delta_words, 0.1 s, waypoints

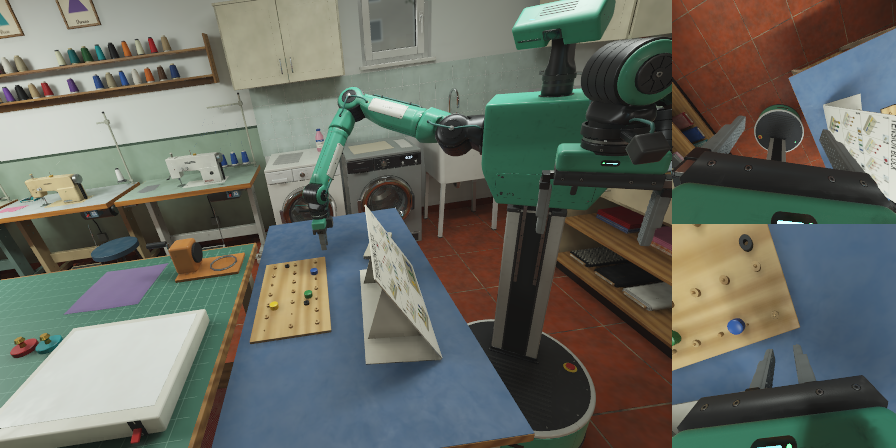R -120 606 1076, 1 100 0, 9 0 100, 28. L 341 258 417, 0 100 0, -86 0 50, 110. Base. Camera 1511, -5 44 90, 99 12 0

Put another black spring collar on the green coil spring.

R left 88 down 12 near 7 tipaway 0 L left 1 B500500500
